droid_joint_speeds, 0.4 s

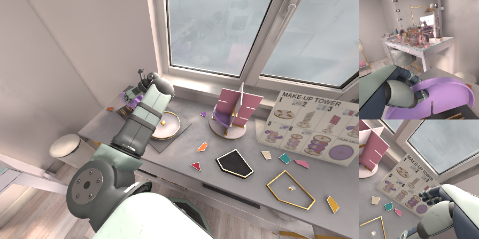R joints 162 44 57 105 77 -22 -34, 463 -248 388, 0 0 -100, 100 0 0, 81, tips 13 -10 103, 18 89 104, 3 90 105, -11 90 102. L joints 104 11 -36 58 56 -66 113, 405 608 160, -9 65 -76, 99 -3 -14, 0, tips 14 -38 103, 19 -50 103, 4 -51 105, -11 -53 102. Torso joints 674. Base. Head 34 50. Camera 118 44 622, 53 36 -77, 56 -83 0

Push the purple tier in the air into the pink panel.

[-0.02, -0.02, 0.02, -0.02, -0.02, -0.02, 0.06, 0.02, 0.000, 0.012, 0.002, 0.000, -0.012, 0.002, 0.000, -0.012, 0.000, 0.000, -0.012, 0.000, 0.05, -0.01, 0.00, 0.05, 0.02, 0.02, -0.02, 1.00, 0.000, 0.000, 0.000, 0.000, 0.000, 0.000, 0.000, 0.000, 0.000, 0.000, 0.000, 0.000, 0.000, 0.000, 0.000, 0.000, 0.00, 0.00]
